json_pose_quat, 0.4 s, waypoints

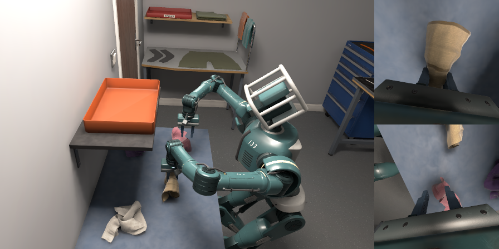R 391 -217 152, 0 1 -100, 100 -1 0, 41. L 463 36 59, 1 1 -100, 100 0 1, 26. Base. Camera 464 979 1028, -5 -83 -56, -100 2 6
{"right": {"position": [0.391, -0.217, 0.152], "rotation": [0.002, -0.710, -0.704, -0.003], "gripper": 0.041}, "left": {"position": [0.463, 0.036, 0.059], "rotation": [0.001, 0.707, 0.707, 0.007], "gripper": 0.026}, "base": [0.000, 0.000, 0.000]}

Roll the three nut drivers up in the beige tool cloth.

{"left": {"position": [0.463, 0.036, 0.060], "rotation": [0.002, 0.707, 0.707, 0.006], "gripper": 0.016}, "base": [0.006, -0.005, -0.001]}
